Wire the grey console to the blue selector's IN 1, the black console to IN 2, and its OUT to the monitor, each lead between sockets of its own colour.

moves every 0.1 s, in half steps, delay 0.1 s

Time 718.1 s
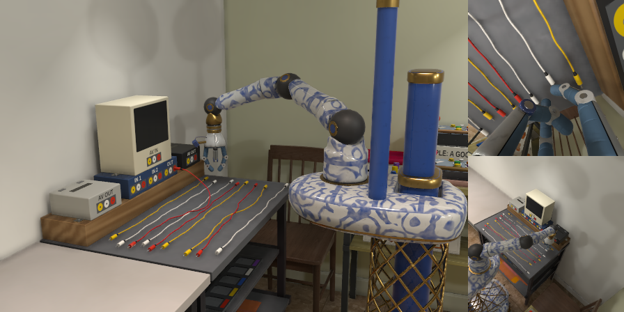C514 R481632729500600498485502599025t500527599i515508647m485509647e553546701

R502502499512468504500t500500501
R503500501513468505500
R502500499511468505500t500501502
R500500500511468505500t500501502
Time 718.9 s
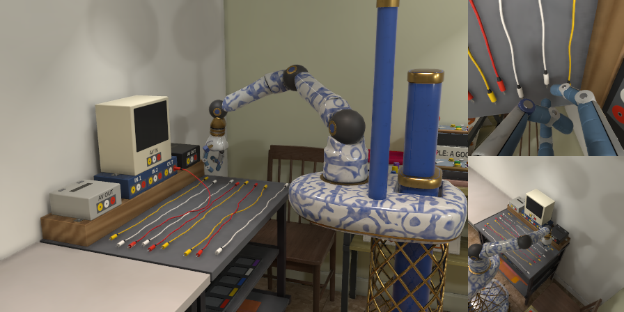C514 R481632730489598514440482578026t500529602i515508647m485509647e561539702

R500502500508468509500
R501502502508468509500
R501502502507468510500
R501502502505470511500
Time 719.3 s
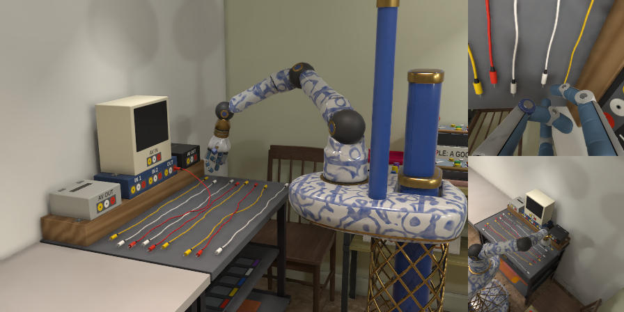C514 R481633730479596517424473559025t500528602i515508647m485509647e567539703

R501502502505472511500
R501502502506476508500
R501500502503482508500
R498500501502486506500
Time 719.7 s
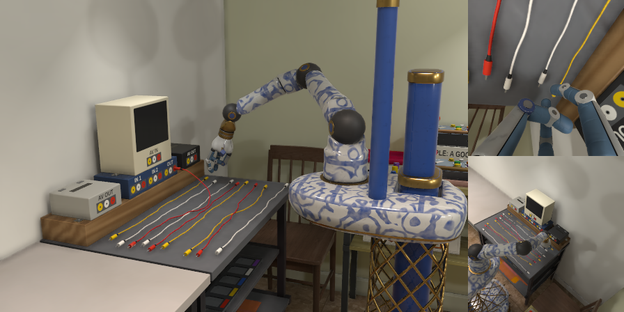C514 R480633730469594516416465542026t500528602i515508647m485509647e573540706

R498502501502490503500
R498500501501494502500
hold
hold
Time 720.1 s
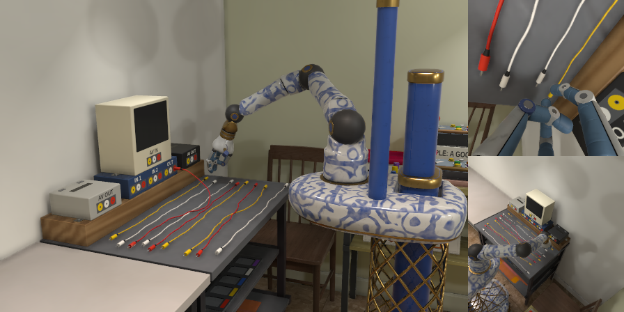C514 R480633731466593515415462536025t500528602i515508647m485509647e574541706

hold
hold
R500500500
hold
hold
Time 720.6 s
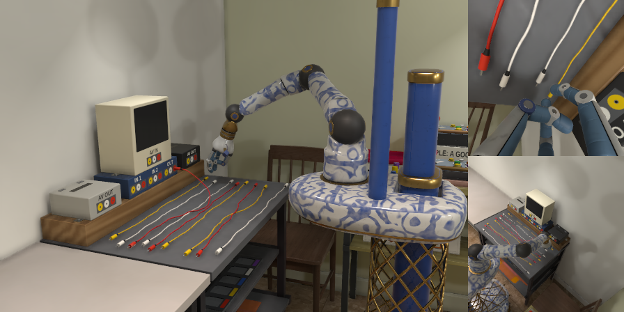C514 R480633731466593515415462536025t500528602i515508647m485509647e574541706

R500500500498508497500
R501498497497516495500
R501498497497524492500
R501498497495528489500
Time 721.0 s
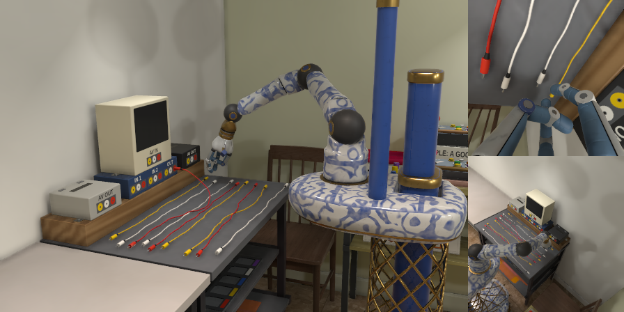C514 R480633730471594516418466546026t500528602i515508647m485509647e571539705

R497496499493532490500
R499498498493532490500
R499498498492532488500
R499496498490532490500
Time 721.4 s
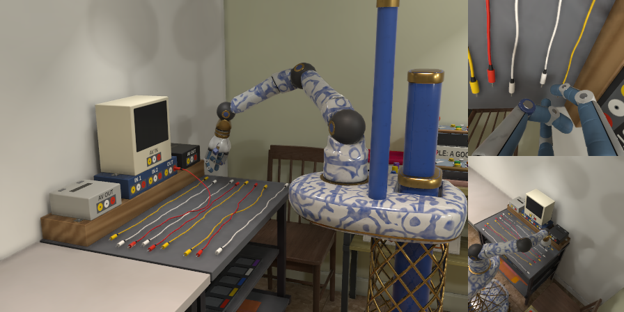C514 R480632730482597516430476567025t500528602i515508647m485509647e564539703

R499498498492534491500
R499498498492534491500
R497498499490532492500
R498498501490532492500
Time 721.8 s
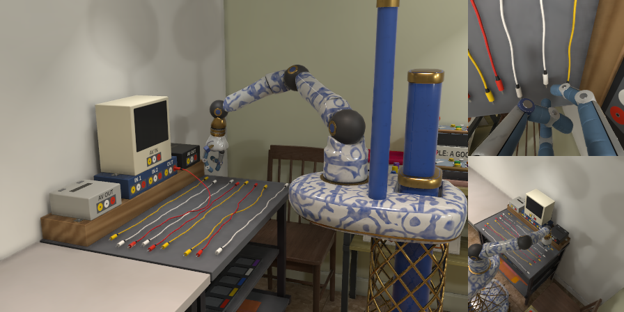C514 R480632730492599512448486584025t500528602i515508647m485509647e559541701

R500498500488532494500
R500498500489532495500
R498498501489532495500
R498498501488532496500
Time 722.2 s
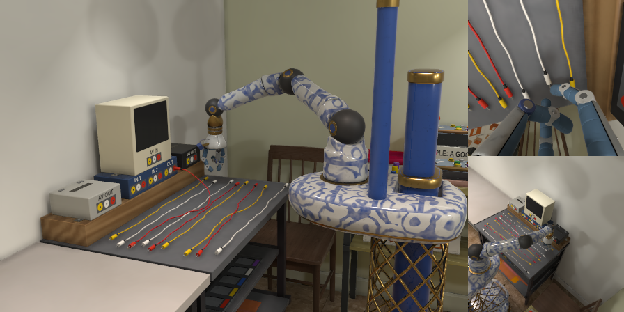C514 R480632730499600504470496595026t500528602i515508647m485509647e554545701

R500498500488532496500
R500498500489532498500
R500498500487532499500
R499498503487532499500
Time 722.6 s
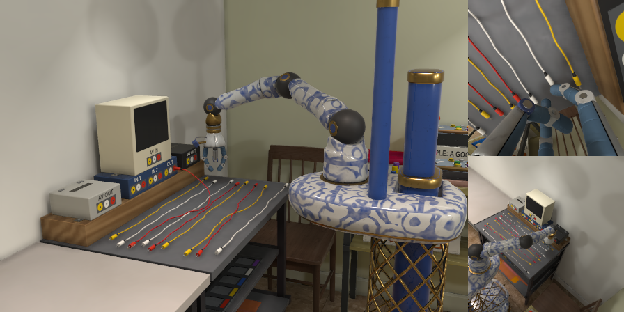C514 R480632729500600494494506600025t500528602i515508647m485509647e552548701

R502498503488530501500
R503500501490526500500
R503500501491522501500
R501500502494520502500
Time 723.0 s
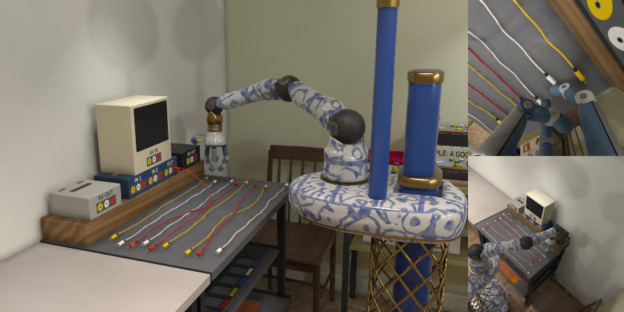C514 R481632729498599486515514598026t500528602i515508647m485509647e553550702

R503498501494516502500
R503498501496510501500
hold
hold
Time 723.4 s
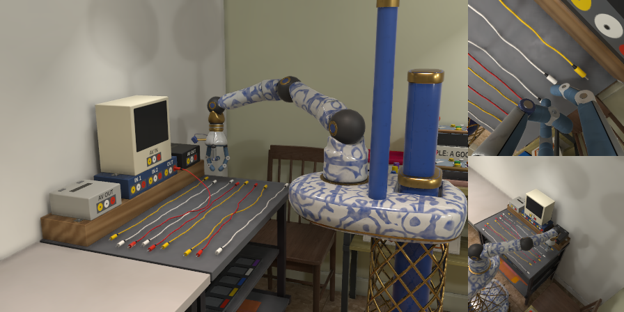C514 R481631730496599483523517596025t500528602i515508647m485509647e554551703

hold
hold
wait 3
Rt500496512
Rt500488523
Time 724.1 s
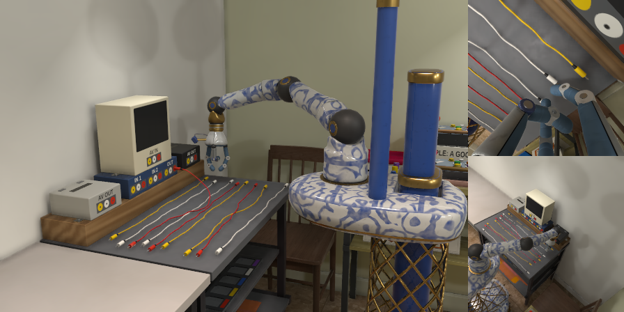C514 R481631730496599483523517596025t500528604i515508647m485509647e554551703

Rt500487522
Rt500488514
Rt500487510
Rt500486510
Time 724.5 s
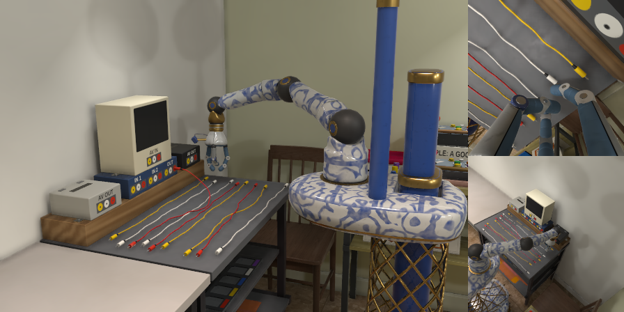C514 R481631730496599483523517596015t500513628i515508647m485509647e554551703

Rt500485510
Rt500486507
Rt500491502
Rt500491502
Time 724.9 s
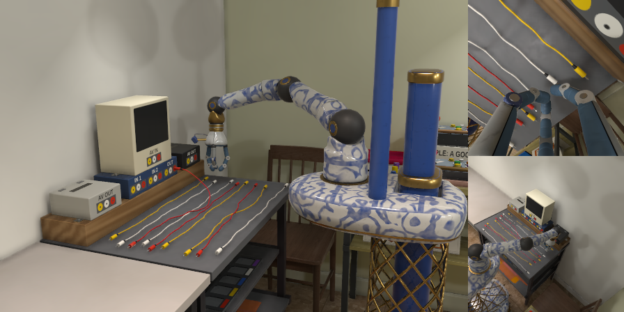C514 R481631730496599483523517596009t500496638i515508647m485509647e554551703

Rt500491501
Rt500485505
Rt500480507i495497500m505497500
Rt500479507
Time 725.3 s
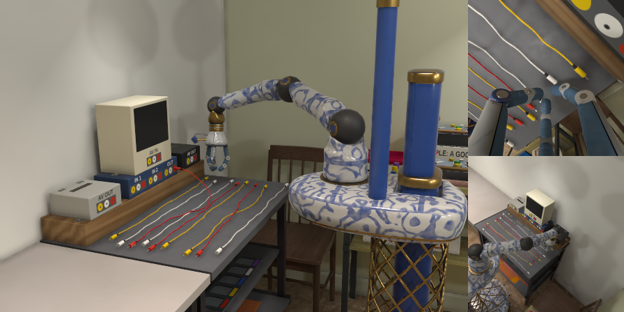C514 R481631730496599483523517596019t500480642i514508647m485508647e554551703

Ri496498500
hold
hold
hold
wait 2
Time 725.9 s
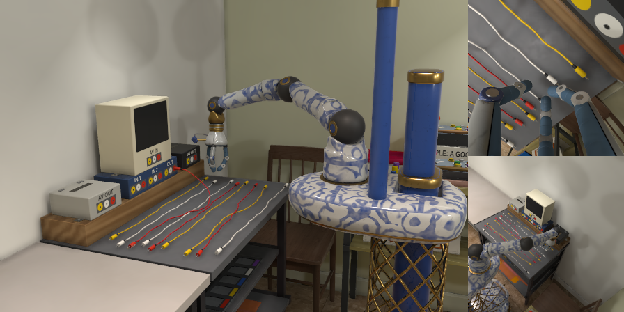C514 R481631730496599483523517596022t500466646i510506647m490506647e554551703

hold
hold
R497500499
R494500499
hold
hold
R500498500
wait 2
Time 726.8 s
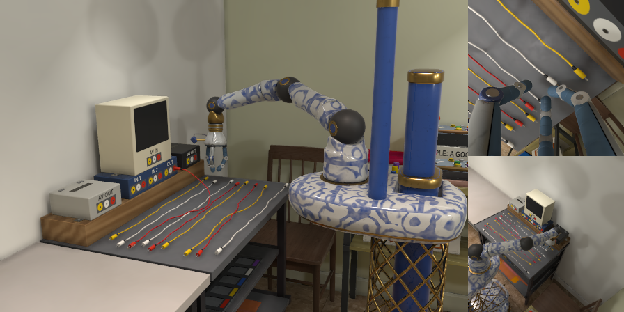C514 R480631730496599483523517596022t500466646i510506647m490506647e553551702

R500500500
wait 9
R500500500498500501500
hold
hold
hold
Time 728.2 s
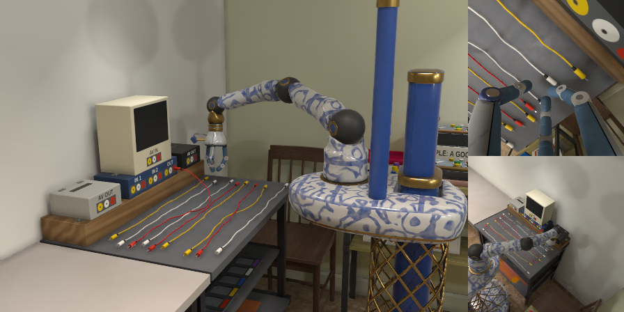C514 R480631730496598483523518596022t500466646i510506647m490506647e553552703

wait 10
R496512491502498499500
R490526482
R486532480
R488534482
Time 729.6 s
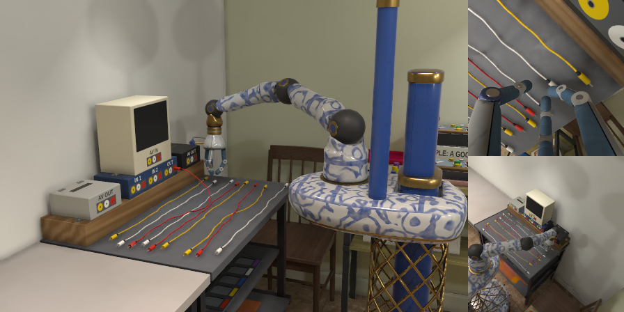C514 R478636726496599483522517596022t500466646i510506647m490506647e551553702

R492532488
R495530493
R499524496
R499518498
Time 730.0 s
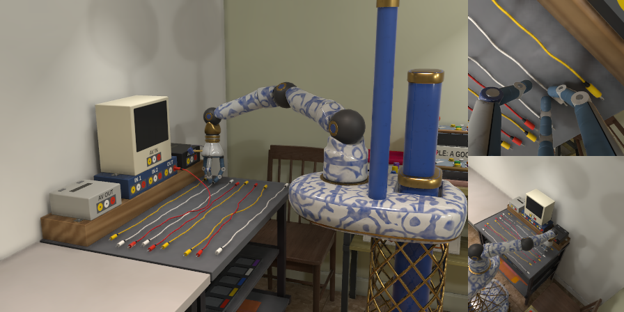C514 R477643725496599483522517596022t500466646i510506647m490506647e550557702

hold
R501502502
hold
hold
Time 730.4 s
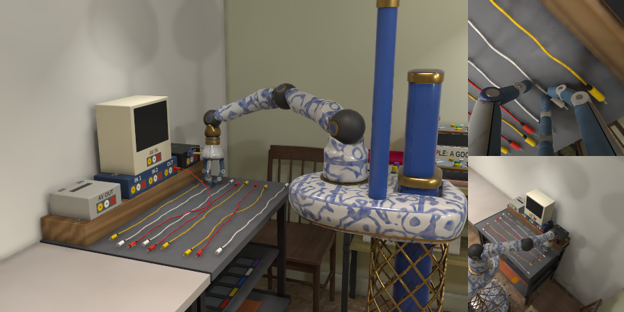C514 R477644725496599483522517596022t500466646i510506647m490506647e550557702

hold
hold
R500502500i500501500
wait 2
Ri500502501m500501500
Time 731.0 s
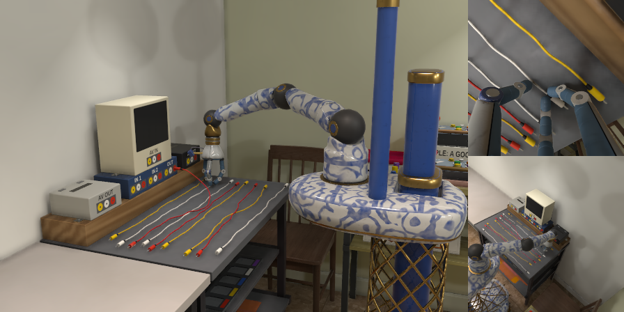C514 R477644725496599483522517596022t500466646i510505646m490505646e550557702

hold
Ri500503501m500502500
hold
Rm501502501
Ri501503502m501501501
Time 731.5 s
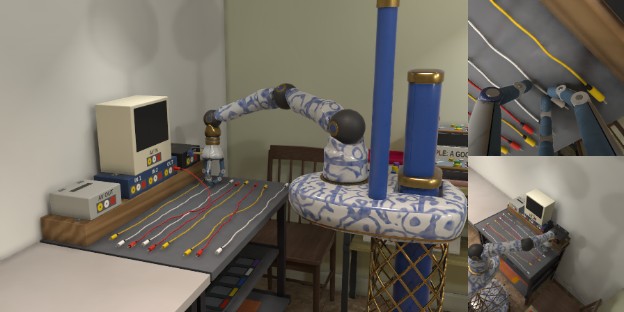C514 R477644725496599483522517596022t500466646i510506647m490506646e550557702

Ri498500501m504498501
Ri487492492m513492492
hold
Ri489495492m510495493
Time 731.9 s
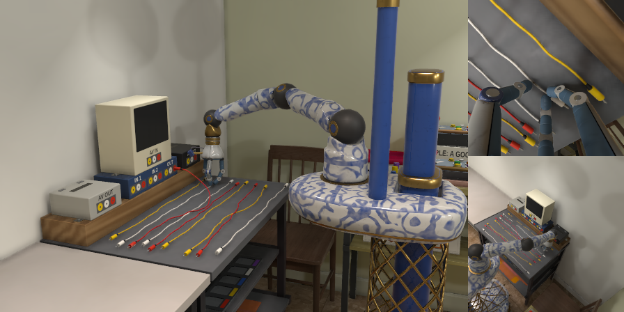C514 R477644725496599483522517596017t500466646i508502645m493502645e550557702

Ri491500495m508500496
Ri492502496m507502497
Ri492502497
hold
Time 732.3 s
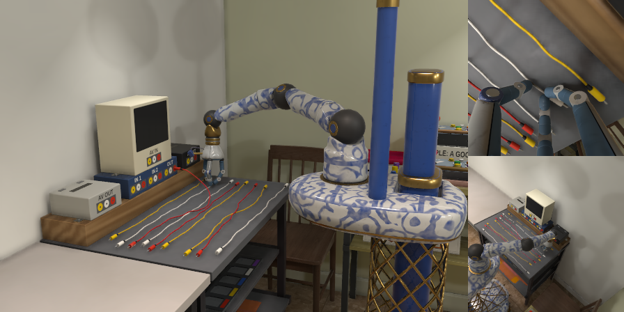C514 R477644725496599483522517596017t500466646i508502645m492503645e550557702

hold
hold
R507480495
R513458494500498500500
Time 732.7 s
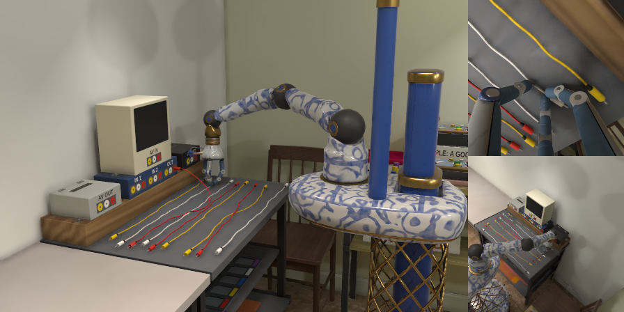C514 R478643724496599483522517596017t500466646i508503645m492503645e551556702

R510440490501488497500
R503430486503478493500
R494428480504470492500e480458475
R490430478506466491500e473464472
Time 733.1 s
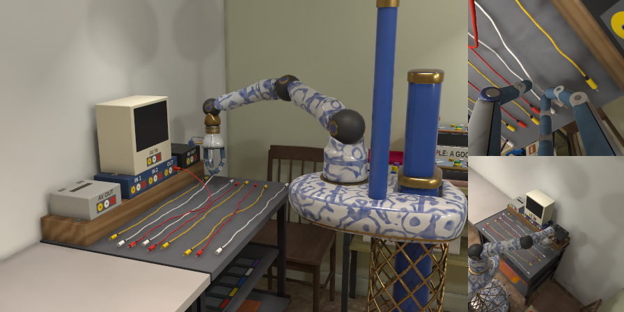C514 R479628721502599486508514599016t500466646i507504645m493503645e551547700

R490434475506466491500
R495438475506466491500
R498440472507466493500
R497442471507466493500
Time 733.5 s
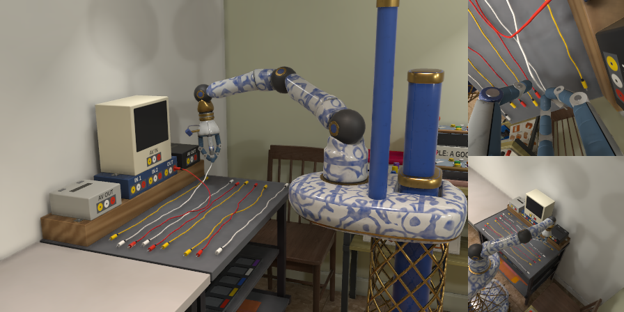C514 R478614716511599493482509598016t500466646i506504645m493503645e547539694

R495446472507466493500e494482485
R492448471508464494500
R493452466507464495500
R492456460507466495500
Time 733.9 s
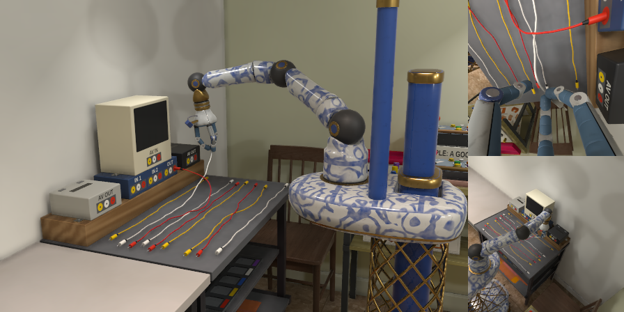C514 R476603709515599503457504590016t500466646i506504645m493503645e546534691

R490468454508466494500
R485484447509466496500
R481506445508466497500
R481526452509466499500
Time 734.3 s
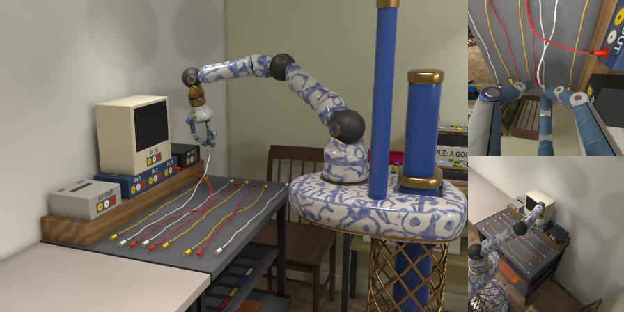C514 R473599698516598514434500576016t500466646i506504645m493503645e544529686

R479542456509466499500
R479548459509466499500
R475552464508466502500
R470556467508468502500
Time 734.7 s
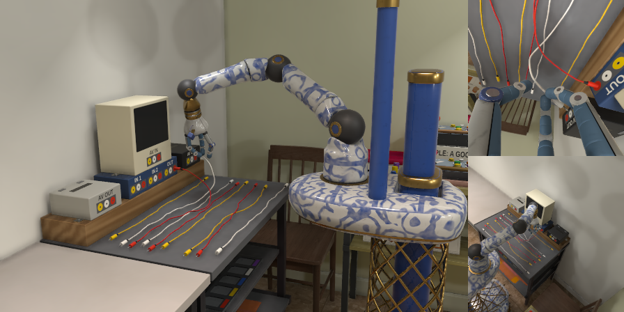C514 R468609689511596525417495556016t500466646i506504645m493503645e540531683

R461556478506474501500
R453552491503484501500
R453544506501492502500
R457534515501498502500
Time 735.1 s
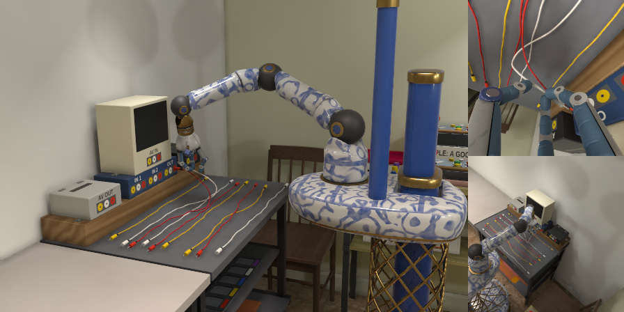C514 R458621687508595529410494543016t500466646i507504645m493503645e531540681

R465524517
R475516510
R487506506
R497500502
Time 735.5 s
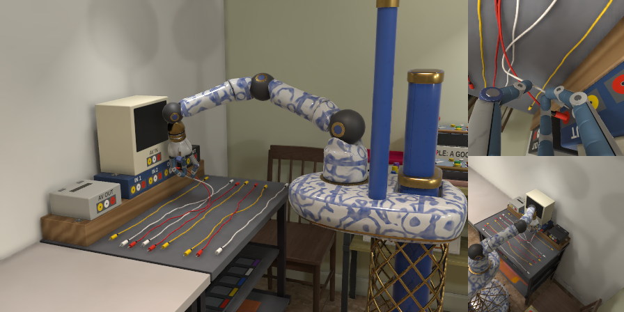C514 R453625690508595529410494544016t500466646i507504645m493503645e527546679

hold
hold
hold
hold
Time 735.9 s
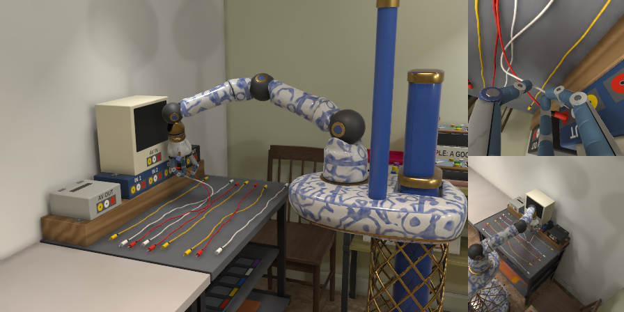C514 R453625690507595529410493544016t500466646i507504645m493503645e527546679

hold
R495500503500498500500
R491502504500496500500
R488502504
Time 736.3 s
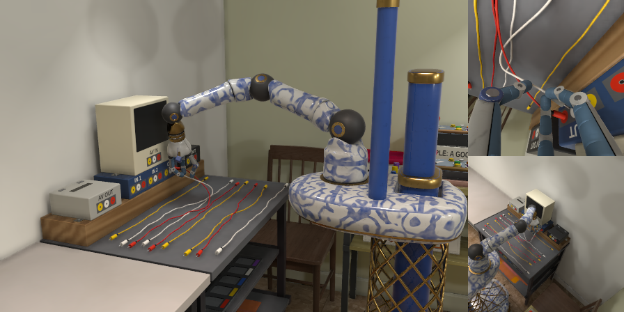C514 R452625690507595529410493542016t500466646i507504645m493503645e526546678

R489500505
R491500504
R494500502501498502500
R497498502
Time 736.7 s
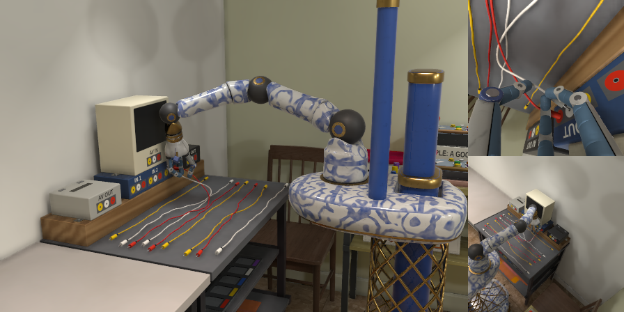C514 R450625691506595530409493542016t500466646i507503645m493503645e525548677

hold
hold
hold
hold
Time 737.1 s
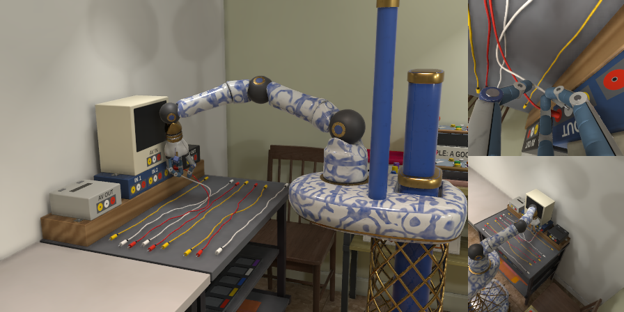C514 R449625691506595530409493541016t500466646i507503645m493503645e525548678

hold
R500496500495498506500
R500490500491496511500
R500488500491494511500
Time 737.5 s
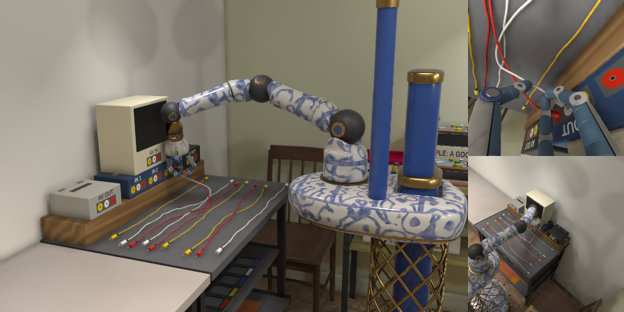C514 R449624691502596527409490540016t500466646i507503645m493503645e528546680

R497490499492496510500
R498494501496498505500
hold
hold
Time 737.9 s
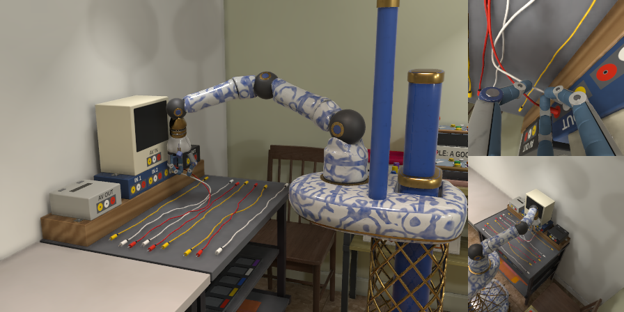C514 R449623691497597524409488539016t500466646i507502644m493502645e530545682

hold
hold
R497496502495498506500
R495492503493496515500
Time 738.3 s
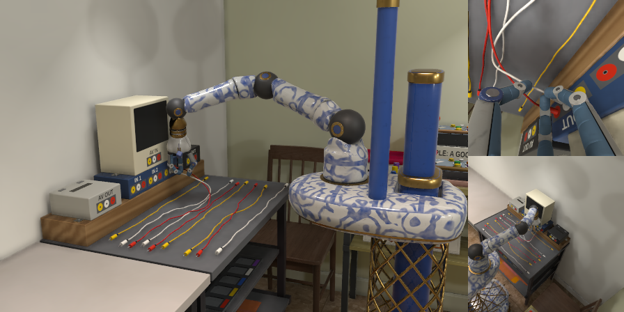C514 R449622691495597522408487538016t500466646i506501644m493501644e531544683

R493490505499494523500
R489494505503494529500
R487498506507494532500
R487502506510494529500
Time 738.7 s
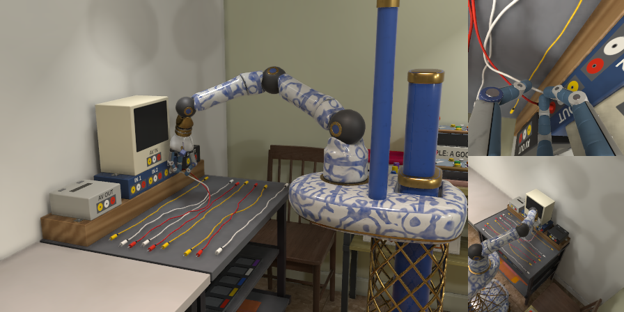C514 R447621692476594523411469534016t500466646i507500644m493500644e539539688

R491502504507496517500
Ri493506498m506506499
R498500501499500498500
R503498498495502493500
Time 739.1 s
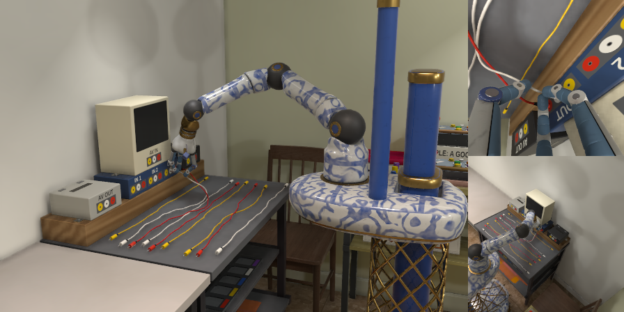C514 R447621692470592525413463532017t500465647i507499644m493499644e542538689

R503498498493502486500
R505498497492502481500
R503498498495502486500
Ri493500496m507500497
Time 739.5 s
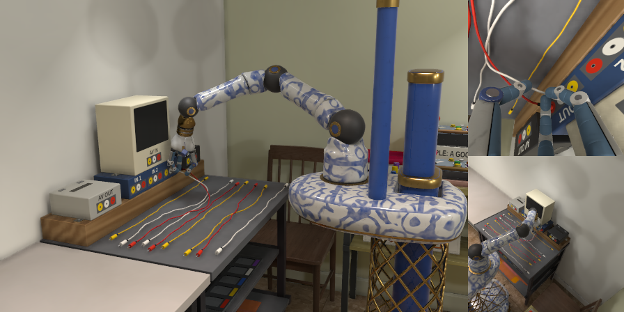C514 R448621691480596521410474535017t500466646i507504645m493504645e538540688

R502500499i493499496
hold
hold
Ri505503500m495503500
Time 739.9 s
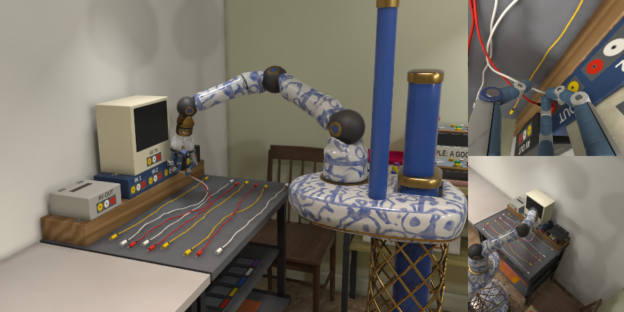C514 R448621691481596521410474535018t500466646i507504644m493504645e538540688

Ri506504499m494504499
hold
Ri503502501m496502501
Ri500499502m500499502
Ri497498501m502498501
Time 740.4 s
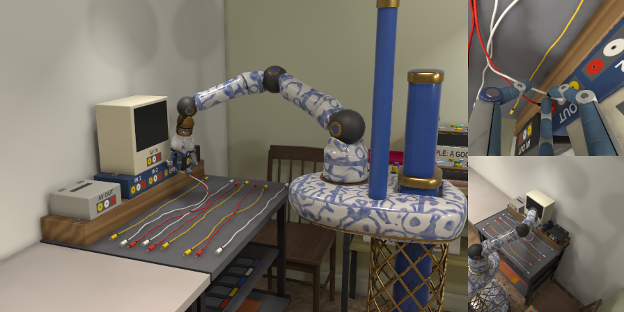C514 R448621691481596521410474535026t500466646i513508644m487508645e538540688

Ri497498501m503498501
Ri498499501
hold
Ri500500501
